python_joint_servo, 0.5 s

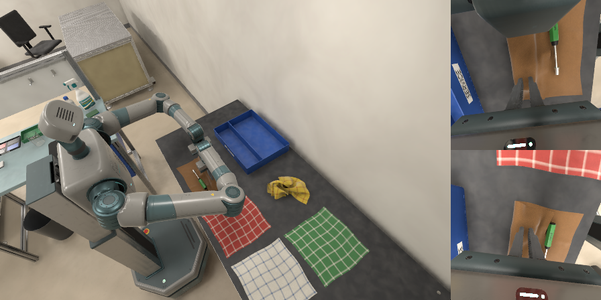R joints 74 25 -94 111 72 -85 -2, 503 -53 33, 0 0 -100, -100 -1 0, 13. L joints 71 27 -90 110 71 -88 -7, 515 78 33, -1 0 -100, -100 0 1, 15. Torso joints 750. Base. Camera 322 -797 1150, 23 60 -77, 85 -50 -13
right.servo_j([1.283, 0.430, -1.641, 1.945, 1.251, -1.487, -0.039])
right.gripper.move(0.013)
left.servo_j([1.236, 0.479, -1.565, 1.926, 1.244, -1.535, -0.119])
left.gripper.move(0.015)
torso.move(0.750)
base.move(0.000, 0.000, 0.000)

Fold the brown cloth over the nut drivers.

right.servo_j([1.286, 0.426, -1.637, 1.908, 1.258, -1.481, -0.071])
left.servo_j([1.239, 0.472, -1.564, 1.893, 1.239, -1.528, -0.146])
left.gripper.move(0.013)
